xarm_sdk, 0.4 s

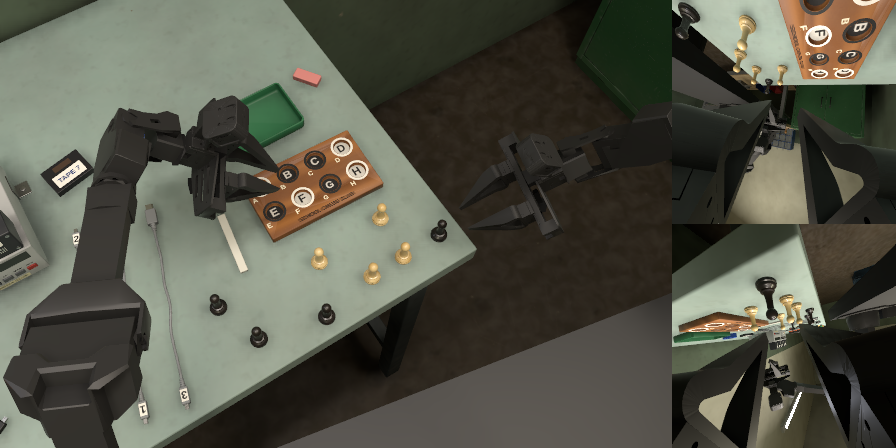R 369 -56 72, 7 88 -48, -100 6 -3, 31. L 487 194 139, -22 -76 -61, 95 -32 5, 27. Camera 35 278 939, 40 -16 -90, -36 -93 0
right.set_servo_cartesian([368.9, -55.6, 71.5, -176.0, 61.4, -89.7])
right.set_gripper_position(399)
left.set_servo_cartesian([487.5, 194.3, 139.1, 175.6, 52.0, 68.1])
left.set_gripper_position(348)

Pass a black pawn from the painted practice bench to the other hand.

right.set_servo_cartesian([374.8, -49.2, 58.8, -176.8, 61.9, -90.6])
left.set_servo_cartesian([487.2, 194.4, 139.1, 175.7, 52.1, 68.2])
